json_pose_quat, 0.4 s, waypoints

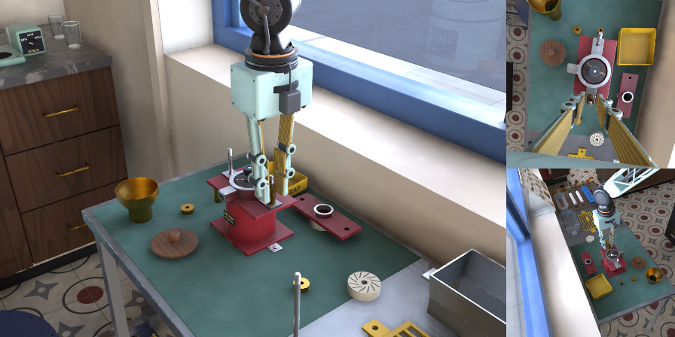R 590 -654 144, 0 1 -100, 100 1 0, 30. Base. Camera 68 -1357 677, 49 72 -49, 82 -57 -2
{"arm": {"position": [0.590, -0.654, 0.144], "rotation": [0.003, -0.704, -0.710, -0.002], "gripper": 0.030}, "base": [0.000, 0.000, 0.000]}

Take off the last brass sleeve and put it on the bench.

{"arm": {"position": [0.590, -0.654, 0.143], "rotation": [-0.001, -0.704, -0.710, -0.002], "gripper": 0.001}}
